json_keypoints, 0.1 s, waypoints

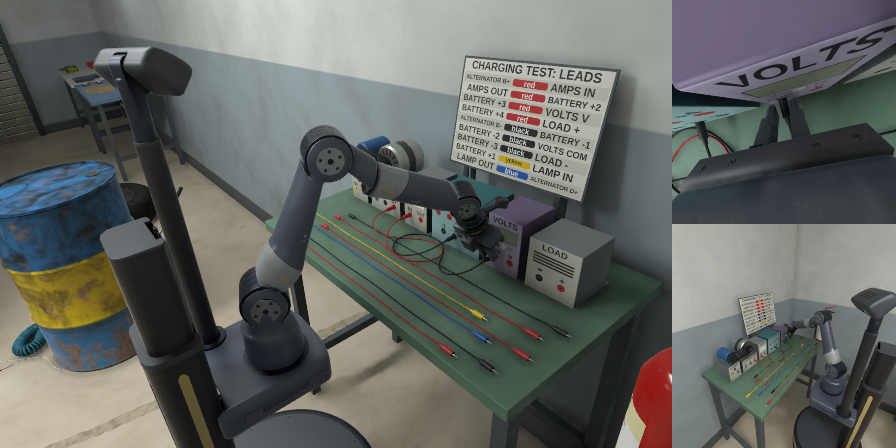R 608 -190 52, 48 -1 -88, 0 -100 1, 19. Base. Camera -216 -815 723, 45 75 -48, 82 -56 -10
{"arm": {"points": [549.9, -189.3, 157.7, 607.5, -170.6, 52.3, 607.6, -209.5, 52.6]}, "base": [0.0, 0.0, 0.000]}

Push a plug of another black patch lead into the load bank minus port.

{"arm": {"points": [538.5, -191.0, 176.7, 596.3, -172.3, 71.4, 596.4, -211.2, 71.8]}, "base": [0.0, 0.0, -0.001]}
